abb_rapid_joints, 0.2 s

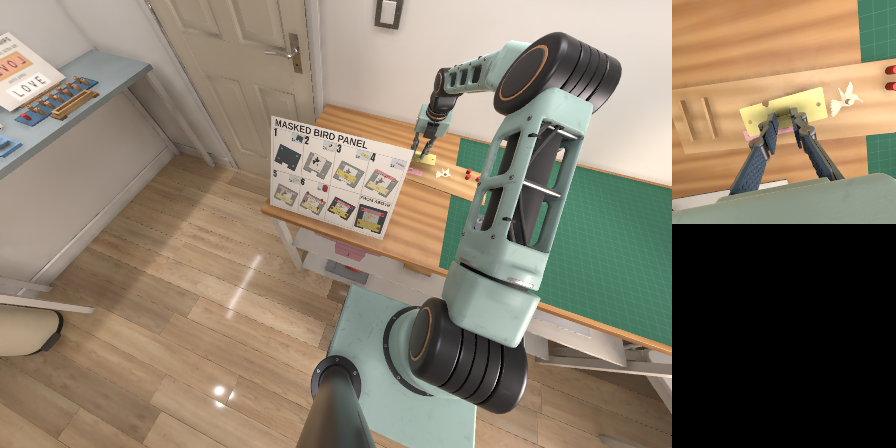R joints 2 57 17 70 -21 49 18, 684 81 895, 13 0 -99, 3 -100 0, 23. Torso joints 398. Base. Head 20 62. Camera -19 157 1515, 44 16 -88, 34 -94 0
MoveAbsJ [2.3,56.8,17.5,69.8,-20.7,48.6,17.5], vmax, fine, tool0;
g_MoveTo 23.3;
Set_torso [397.8];
Set_base [0.0,0.0,0.0];
Set_head [20.0,62.0];

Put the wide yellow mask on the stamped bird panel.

MoveAbsJ [8.0,49.9,18.4,80.7,-19.8,45.3,14.2], vmax, fine, tool0;
g_MoveTo 17.4;
Set_base [0.0,0.1,0.0];
